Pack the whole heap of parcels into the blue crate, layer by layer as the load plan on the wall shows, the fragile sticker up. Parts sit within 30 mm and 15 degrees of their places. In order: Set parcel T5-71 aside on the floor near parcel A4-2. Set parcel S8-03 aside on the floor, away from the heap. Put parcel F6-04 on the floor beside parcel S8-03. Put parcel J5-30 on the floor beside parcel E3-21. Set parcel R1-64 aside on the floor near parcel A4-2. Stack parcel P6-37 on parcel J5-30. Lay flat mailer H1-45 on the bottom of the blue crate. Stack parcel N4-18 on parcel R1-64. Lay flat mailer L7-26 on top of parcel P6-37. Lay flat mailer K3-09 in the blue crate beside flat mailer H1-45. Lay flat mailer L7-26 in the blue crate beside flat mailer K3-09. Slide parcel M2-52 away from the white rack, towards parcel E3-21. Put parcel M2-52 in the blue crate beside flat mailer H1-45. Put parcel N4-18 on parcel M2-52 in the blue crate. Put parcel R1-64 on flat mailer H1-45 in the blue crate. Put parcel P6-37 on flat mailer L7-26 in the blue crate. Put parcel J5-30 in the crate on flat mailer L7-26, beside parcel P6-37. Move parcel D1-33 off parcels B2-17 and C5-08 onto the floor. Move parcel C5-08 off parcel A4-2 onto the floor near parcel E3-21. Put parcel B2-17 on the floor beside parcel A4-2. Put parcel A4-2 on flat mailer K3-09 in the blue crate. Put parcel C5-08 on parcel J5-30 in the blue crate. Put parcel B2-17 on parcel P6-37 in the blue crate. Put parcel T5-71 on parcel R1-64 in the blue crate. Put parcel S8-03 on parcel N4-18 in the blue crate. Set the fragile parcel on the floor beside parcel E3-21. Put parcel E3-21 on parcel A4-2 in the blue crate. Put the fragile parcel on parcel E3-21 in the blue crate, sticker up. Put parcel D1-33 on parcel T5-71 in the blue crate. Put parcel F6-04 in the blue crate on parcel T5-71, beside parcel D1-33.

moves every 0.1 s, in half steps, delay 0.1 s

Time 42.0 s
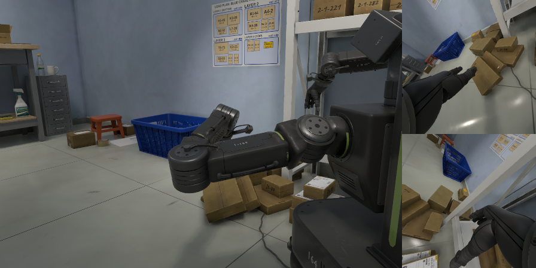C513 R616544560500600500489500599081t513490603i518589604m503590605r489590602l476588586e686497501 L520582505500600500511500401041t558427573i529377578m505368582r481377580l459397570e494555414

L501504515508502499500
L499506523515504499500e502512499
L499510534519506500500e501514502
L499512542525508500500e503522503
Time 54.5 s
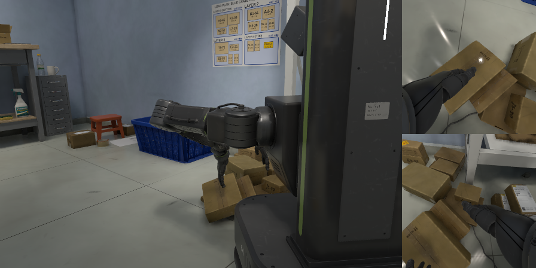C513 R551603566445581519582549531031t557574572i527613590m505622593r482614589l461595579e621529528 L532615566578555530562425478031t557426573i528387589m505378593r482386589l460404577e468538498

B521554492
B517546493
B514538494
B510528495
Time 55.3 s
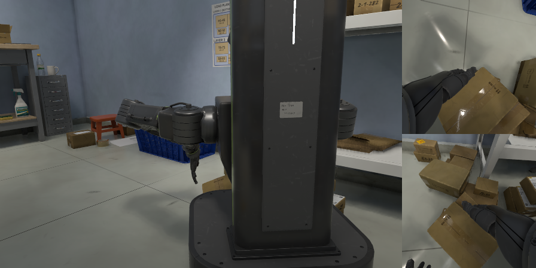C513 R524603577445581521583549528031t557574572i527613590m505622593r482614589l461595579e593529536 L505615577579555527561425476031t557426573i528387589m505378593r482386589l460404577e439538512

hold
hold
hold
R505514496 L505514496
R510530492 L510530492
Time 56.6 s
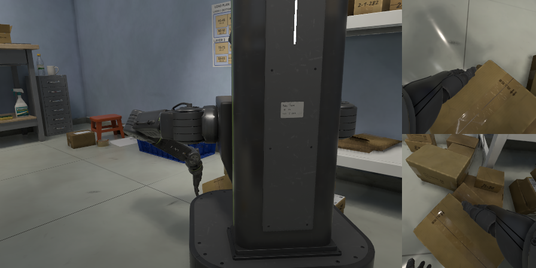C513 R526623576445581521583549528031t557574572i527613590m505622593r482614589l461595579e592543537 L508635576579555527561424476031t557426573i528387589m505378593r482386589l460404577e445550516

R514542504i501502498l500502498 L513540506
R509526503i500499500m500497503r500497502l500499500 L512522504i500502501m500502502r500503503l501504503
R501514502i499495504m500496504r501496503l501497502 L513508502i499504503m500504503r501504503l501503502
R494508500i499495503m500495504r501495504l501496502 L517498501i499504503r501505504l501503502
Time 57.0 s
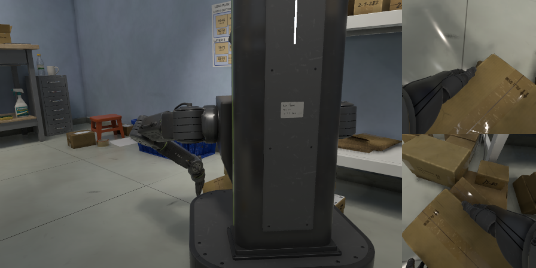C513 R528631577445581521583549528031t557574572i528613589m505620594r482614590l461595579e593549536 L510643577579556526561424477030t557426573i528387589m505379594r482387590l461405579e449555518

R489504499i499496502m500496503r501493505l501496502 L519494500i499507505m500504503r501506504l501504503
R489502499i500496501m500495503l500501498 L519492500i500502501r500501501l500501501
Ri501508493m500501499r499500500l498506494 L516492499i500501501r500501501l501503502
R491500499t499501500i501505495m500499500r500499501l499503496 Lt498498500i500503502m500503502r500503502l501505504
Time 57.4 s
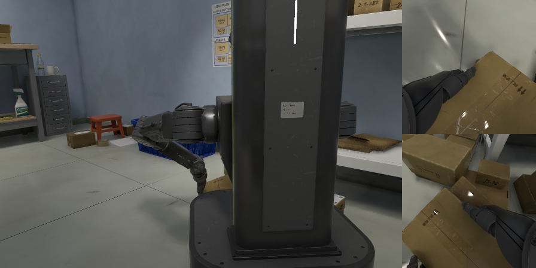C513 R528632577446581521583548528025t557574572i526607594m505615599r483607595l462591582e592550536 L512643578579556526561425477026t557426573i527392592m505384598r483392594l461406579e450555518

Rt497502499i500501499m500496503r501495503l500499500 L511494501502500499500t496497499i499507505m500506504r501507504l502508506
Rt496503499i500496503m500491506r501490506l501496504 L506496500i499508505m500507504r501507504l502508506
Rt496503499 Lt498499499i499508505m500509505r501508505
Rt496503499i499492505m500491506l502492506 Lt498499499r501508504l502506504
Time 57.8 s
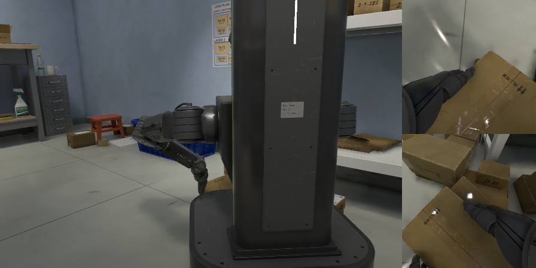C513 R527633577446582521583548528025t555576572i527610591m505617597r483610592l461594579e591550536 L513643577578556526562425477020t554424572i526393593m505388601r483394596l461407581e450555519

Rm500491506r501490506 Lt497498499r501506503l502504503
Ri499493505m500491505r501490506 Lm500505502r500504502l501503502
Ri499492505r501490506 Lt505504502i500502501m500498499r500499499
Ri499493504r501491505 Lt506504502m500498498l501504502
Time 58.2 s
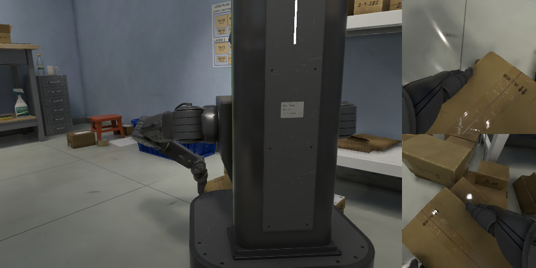C513 R528632577447582521584547528019t551578571i527606594m505613600r483607595l462591582e591550536 L512643577578557527562425476017t551422571i526394594m505390602r483396596l462408581e450555518

R488492496i499495503m500493504r501493504 L511488501i500504502l502505503
R484482495t507495502i499500500m499500500r500499500l500499500 L506476498i500506504l502507504e496486501
R480462492 L499456496500502494500i500507505m499501501r500502502l502509505e484468497
R478444492m500499500l500498501 L494436496501502491500i500508505r500503502l502510506
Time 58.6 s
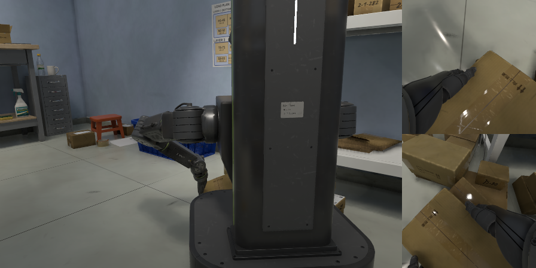C513 R528632577447582521584547528019t552578571i527605595m505612600r483606595l462590582e591549536 L512642577578557526562425476024t557426573i526391592m505387599r483393594l462406579e450555518

R485426494i499497502m500497502r500497503l501496502 L492416496501504483500i500508505m500501501r500503502l502510506
R494412500i499496502r500496503l501495503 L497400499502508474500i500508505l503510506
R501402502i499495503m500495503r500495504 L500388500501508470500i500508505l503510506
R503394503i499494503m500495503r501494504l502494504 L503380503501506472500i500508505r501503502l503510506
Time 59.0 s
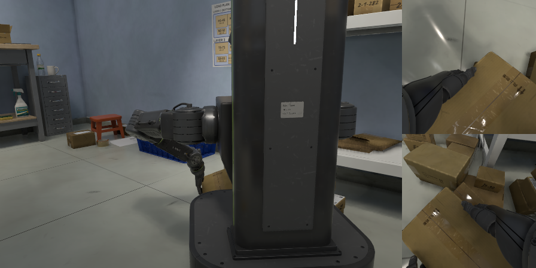C513 R526622576447582521584547528025t558574573i526608593m504615598r483609594l462592581e592543537 L510632577582552525557422475023t557426573i526393593m505388600r483394595l462409581e445548516

R503390501499498504500m501494504r501493504l502494504 L509378501501502478500i499509505
R504390501497494505500i500494504r501493504l502493504 L516380499500498487500l502509505
R516404499494488508500i500494504 L533394491496490493500l502509505e494448494
R534424499489480510500m500494503r501493504 L552414485491482499500i499509505l502509505e512450511
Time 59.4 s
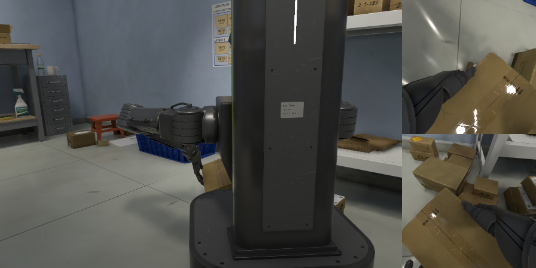C513 R528606577447582521584547528023t558574573i526606594m505613600r483607595l462590582e597534537 L510615577587543524549416474022t557426573i527395594m505388600r483395596l463411583e438541511

R551448502485470513500i499494503l502494504 L573434478486472503500e530452528
R566468501482462515500i499494503 L588452473483464506500r500503502e548462541
R572480501480458517500m500495503 L597462469484458508500e567468554
R576486500480456517500i499494504r500493504 L601466468484456508500e579472558
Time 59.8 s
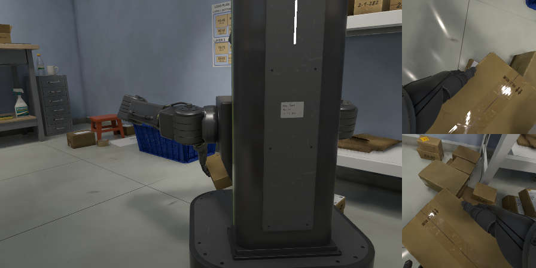C513 R536596577442581508578552535022t558574573i527605594m505612600r483606595l463589583e608529536 L517604574583547531553416486022t557426573i527394594m505388600r483395596l462411583e441534513

R576488500481456519500l501494503 L606468469484456508500i499510505e590472560
R575490498483454518500 L606470469486454509500r500503501l503510505
R573490499484454520500i498493504 L609470472486454509500i498510505
R573492497484454520500m500494503 L609472472489454510500
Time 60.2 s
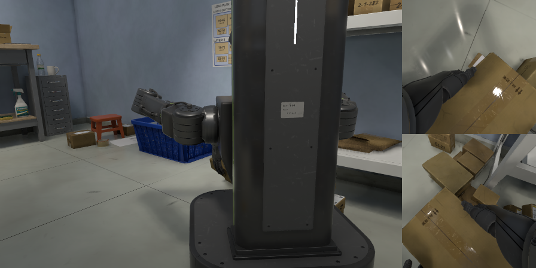C513 R548594577438577486565561546023t558574573i527605595m505612600r483606596l462589583e623531532 L530601569570556544560420507022t557426573i527395595m505388600r483395596l462411583e453529522

R570492495484454520500 L609472474489454510500
R570494493486454520500m500494504r501493504 L608472476491452511500
R567494492486456520500l502494503 L608472476491454511500i499510505r500502502e637484532
R564494491486456522500e534518482 L604474478493454511500e644468519
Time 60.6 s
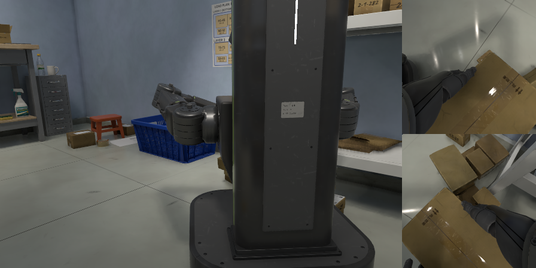C513 R561593577438570465547569555022t558574573i526605595m505612600r483606596l462589583e633534528 L545597565554565554562426527022t557426573i526395594m505388600r483395596l462411583e471526529

R551494489487462519500i499492504r501492504e525508485 L591478482495462510500i499511505e632466509
R537496490491472516500e514500491 L570484489498470507500e608466500
R520496489493482511500 L547488497501480504500e573478497
Li499511506l503511504e541488497
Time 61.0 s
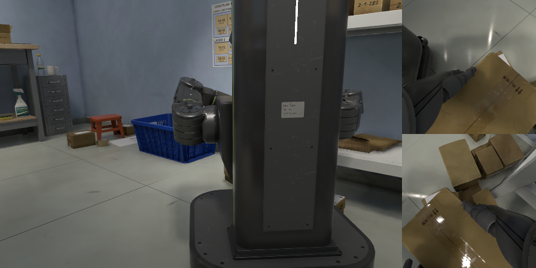C513 R571592577441563450530575559022t558574573i526605595m505612601r483605596l463588583e638536526 L558595561537571560560433543022t557426573i526395594m505388600r483395596l462411583e491521532

Rl501494504 Lr500503501
Ri498493504m499494503 L509498508503496497500
Rr500493504l501494504
Li498512506l502510505
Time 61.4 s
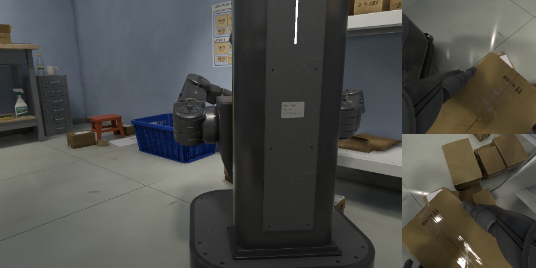C513 R573592577442562447526575560022t558574573i526604595m505612601r483605596l462589583e638535526 L560594560533572561559434546022t557426573i526395594m505388600r483395596l463412583e495519531

Rl502494503
Rm500494503 B499499500
Ri499492504 B495496498
L505496509l503510506 B488490494
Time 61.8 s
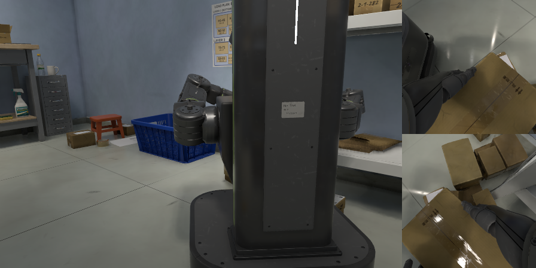C513 R573592576443562447526575560022t558574573i526605595m504612600r483605596l462589583e638535525 L561594560533572561559434546022t557426573i526395594m505388600r483395596l462412583e496519531

Li499512507 B480483490
B473476487
Rm500494503r501492504 Li499513507l503510505 B466471485
B460466482
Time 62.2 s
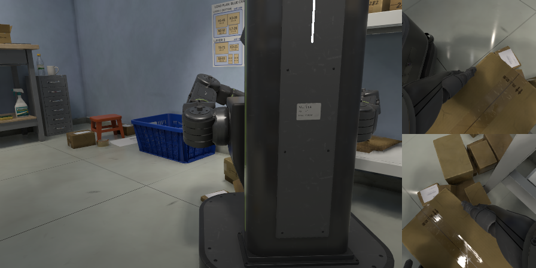C513 R585592567441562449528575560022t558574573i526604595m504612600r483605596l462589583e647535516 L572594550535572560560434545022t557426573i526395595m505388600r483395596l462411583e504519525

Rm501494503 B455462479
B451459477
Ri499493504 B448457475
Rr501493503 Li498514506 B446455474
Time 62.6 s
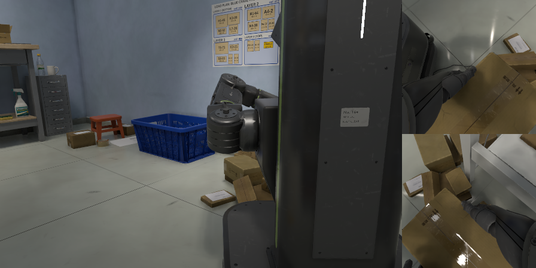C513 R610592545438562452531575558022t558574573i526604595m505611600r483605596l462589583e667535492 L596594530538572558563434541022t557426573i526395595m505388600r483395596l463411583e525519509

Lr501502502 B445454474
Rm500495503l502495503 B445454475
Rr501493504 B446456475
Ri499492505 B449458476
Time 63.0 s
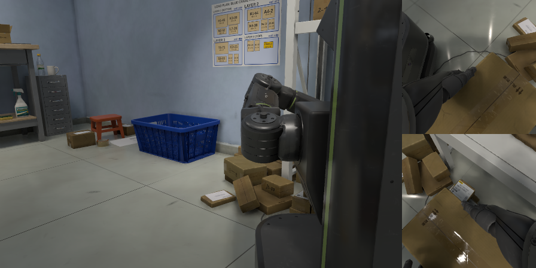C513 R637592518434562457536575555022t558574573i526605595m505612600r483605595l463589583e690535460 L622594503542572555566434536021t557426573i526396595m505388600r483395596l463412583e550519488

Rl502494503 B453461478
R489500491 Lr500501501 B459465481
Rm500494504r501492505 Ll503509504 B464470483
B470475486
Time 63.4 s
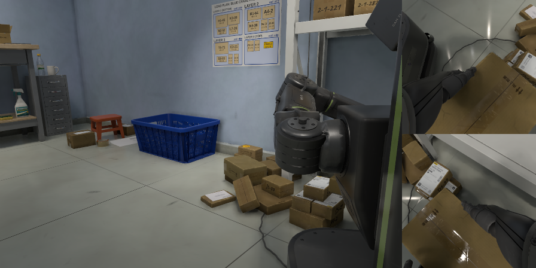C513 R657592493432562462539575553022t558574573i527605595m505612600r483605595l463589583e708535431 L642594480546572552568434532021t557426573i526396595m505388600r483395597l463412583e570519468

B477480489
Rl501494503 Lr500502500 B485486493
B493493496
hold
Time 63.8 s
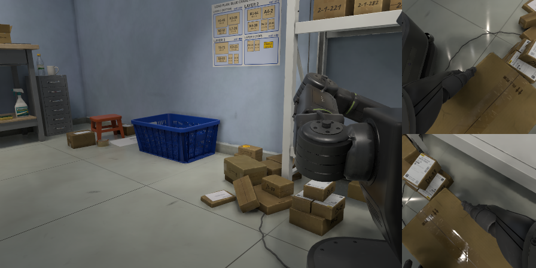C513 R667592481431562464541575552022t558574573i527605595m505612601r483605596l463589583e716535416 L650594468547572551569434530021t557426573i526396595m505388600r483395596l463412583e580519458

Ri498491504m500494503
Ll502509504
Rr501492504
hold
hold
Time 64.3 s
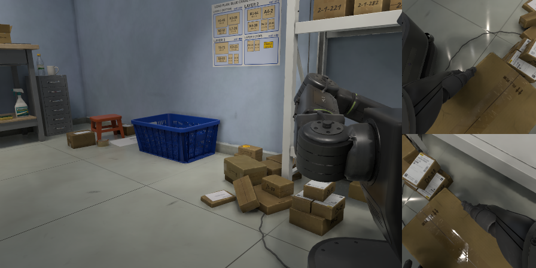C513 R667592481431562464541575552022t558574573i526604595m505611601r483605596l463588583e717535415 L651594468547572551569434530021t557426573i526395595m505388600r483395596l462411583e580519457

R487512492 L507512508
R487530494i499492504 L507530508503500495500
R487562494496502506500 L506562511503502495500l503509505
R487592494497506505500 L504590511503504495500
R487616492497508505500l501495503 L504614511503506495500
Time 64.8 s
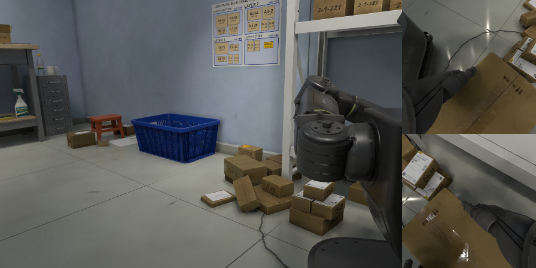C513 R667595481431562464541575552022t558574573i526604595m505611601r483605596l463588583e717537416 L650598469547572551569434530022t557426573i526395595m505388600r483395596l462411583e581521458

R487630492497508505500 L502628512503506497500e517592507
R487636492497508503500 L502634512503508497500e513606506
R485638492497508503500 L502634512503508497500e503618501
R487634492497508503500 L504630511503508495500i498514507e497622497
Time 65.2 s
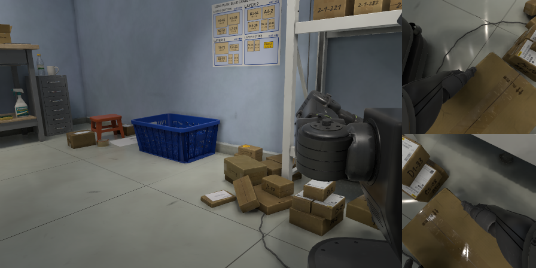C513 R667614482429562466542576550022t558574573i526604595m505612600r483605596l462588583e715546417 L650616470549572549570434527021t557426573i526395595m505388600r483395596l463411583e583533459

R484626491497508505500l502496503 L503622509e497620491
R486608490r500492504 L503606509504504494500e496608487
R485588492 L503586508r499501502e501586485
R485568492 L504566507e501564485
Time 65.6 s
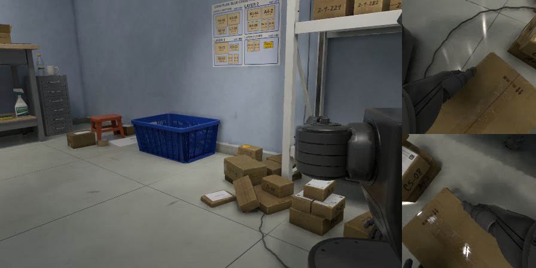C513 R667633482428562469544576548022t558574573i526604595m505612600r483605596l463589583e711556418 L650635470551572547571434525022t557426573i526395595m505388600r483395596l463411583e583551458

R485556492m499495503r501493504 L506554506e501556485
R487548492497502503500l501496502 L509544508r500502501e501552485
R485540492 L508538506e499548485
R485528492 L506526506r500501500l502509505e501532489
